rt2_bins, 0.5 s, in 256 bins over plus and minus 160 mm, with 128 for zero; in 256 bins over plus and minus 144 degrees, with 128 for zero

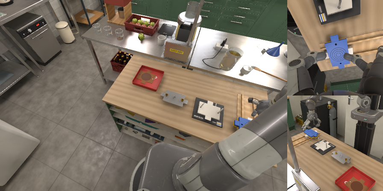R 474 -371 1004, 0 -1 -100, 92 -40 0, 49, tips 0 -37 158, 30 125 156, 0 35 161, -30 121 160. Base. Camera 8 175 1730, 53 14 -83, 26 -97 0

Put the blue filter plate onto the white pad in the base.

0 126 69 94 129 128 152 173 128 128 128 128 128 128 128 128 128 128 128 128 128 128 128
